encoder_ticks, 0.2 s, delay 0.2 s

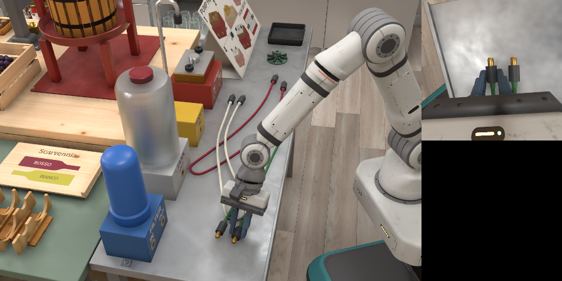R joints -4 22 116 29 28 -76, 582 88 858, 28 25 -93, 82 -56 10, 21. Torso joints 386. Base. Camera 773 873 1846, -13 -75 -65, -97 22 -6
2001,2297,3365,2375,2365,1181,21,386,0,0,2048

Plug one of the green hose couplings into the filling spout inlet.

2010,2246,3359,2322,2405,1280,0,386,0,0,2048
